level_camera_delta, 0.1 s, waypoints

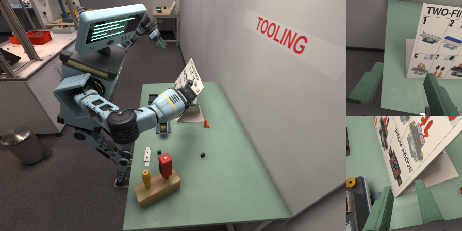R 73 559 735, 4 75 67, 100 0 -5, 32. L -65 403 1240, 65 76 -6, -10 0 -100, 58. Base. Camera 1590, 1 66 75, 100 -1 0

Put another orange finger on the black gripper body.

R544524496501496499500 L501501499500500500500 B500500500
